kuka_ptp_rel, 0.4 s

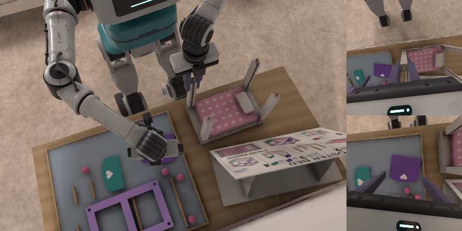R joints 94 17 -98 51 -73 95 -127, 564 -147 60, -19 7 -98, 34 94 0, 128. L joints 138 8 -127 89 -39 72 52, 438 33 184, 0 0 -100, 6 100 0, 22. Torso joints 298. Base. Camera 823 -192 963, -37 15 -92, 41 91 -1

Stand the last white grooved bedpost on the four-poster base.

R: PTP_REL {A1 0.00, A2 -0.05, A3 -0.01, A4 -0.08, A5 0.00, A6 0.02, A7 -0.02}
L: PTP_REL {A1 -0.76, A2 -0.14, A3 -0.46, A4 0.76, A5 -0.64, A6 -1.39, A7 0.43}
L: GRIP(0.5)
